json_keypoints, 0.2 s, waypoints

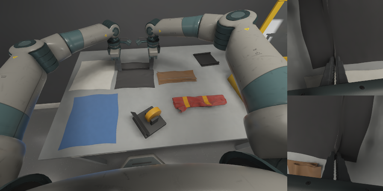R 730 -119 864, 1 0 -100, 100 -4 1, 6. L 740 96 864, 1 0 -100, -100 4 -1, 5. Base. Head -6 54. Camera 129 -7 1386, 58 -6 -82, -10 -100 0
{"right": {"points": [729.5, -118.8, 984.1, 717.1, -118.0, 864.0, 743.3, -119.1, 864.1]}, "left": {"points": [738.9, 96.3, 983.7, 727.2, 96.3, 863.6, 752.4, 95.2, 863.8]}, "base": [0.0, 0.0, 0.000], "head": [-0.099, 0.949]}

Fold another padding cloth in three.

{"right": {"points": [724.2, -119.1, 981.2, 712.1, -118.4, 861.1, 737.4, -119.5, 861.2]}, "left": {"points": [734.1, 96.8, 980.6, 722.1, 96.9, 860.6, 746.5, 95.9, 860.6]}, "base": [0.0, -0.2, 0.000]}
